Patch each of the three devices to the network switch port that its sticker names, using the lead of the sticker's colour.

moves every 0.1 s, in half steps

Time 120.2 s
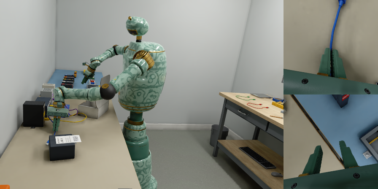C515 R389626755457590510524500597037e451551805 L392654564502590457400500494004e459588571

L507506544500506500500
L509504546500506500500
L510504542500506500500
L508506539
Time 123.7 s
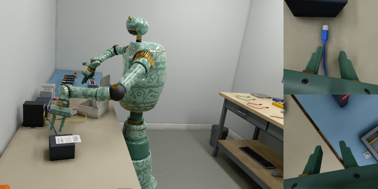C515 R389626754457590510524500597037e451551805 L398644545491589454401486493035e473584556

L528526459497478524500
L519530464498482518500
L510532469499490511500
L501530477500496506500
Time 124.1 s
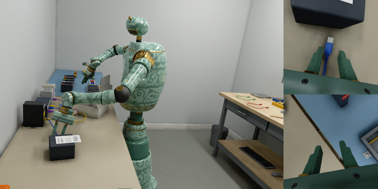C515 R389626755457590510524500597037e451551805 L402651536485586452406473481032e480585554

L498526483
L496516493
hold
hold
hold
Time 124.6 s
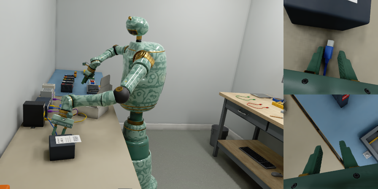C515 R389626754457590510524500597037e451551805 L401654535484586452406472481032e479587555

hold
hold
L501498499
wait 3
L496502498502500496500
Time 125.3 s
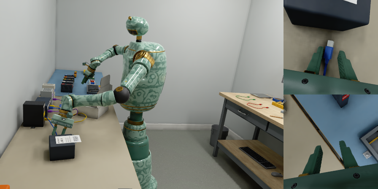C515 R389626754457590510524500597037e451551805 L401654535484586452406472481032e479586555

L495504497503500492494
L493506498504500486500
L494506500504500483492
L496504498502500482500
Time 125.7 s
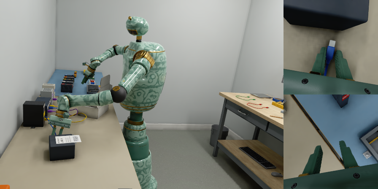C515 R389626754457590510524500597037e451551805 L400655534492588454404481480020e474587558

L500504500504500483500
L501502501503500489500
L501500501
hold
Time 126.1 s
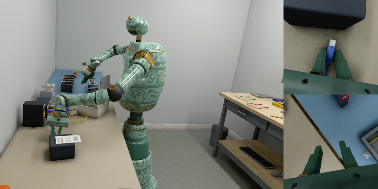C515 R389626755457590510524500597037e451551805 L400656534500590455403490480020e470587560

L500498500499500501480
hold
L501500499500500500500
hold
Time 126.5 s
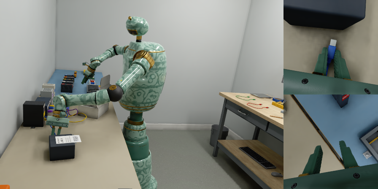C515 R389626755457590510524500597037e451551805 L400656534500589455403489480014e470587560

hold
hold
L500472506
L501442513e510478478
